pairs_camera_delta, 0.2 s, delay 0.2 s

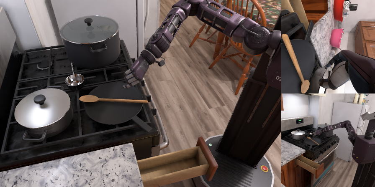R -58 -46 861, -78 43 46, -5 68 -73, 22, tips 13 15 104, 13 64 105, 6 36 62, -8 34 55, -18 33 50. Camera 1640, -1 -72 -70

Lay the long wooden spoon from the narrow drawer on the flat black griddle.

position x=+9 y=-9 z=-9 rotation rx=+0.8 ry=-1.0 rz=+1.0 grip=+1 thumb thumb_x=+0 thumb_y=+0 thumb_z=+0 index index_x=+0 index_y=+1 index_z=+0 middle middle_x=+0 middle_y=+0 middle_z=+0 ring ring_x=+0 ring_y=+0 ring_z=+0 little little_x=+0 little_y=+0 little_z=+0
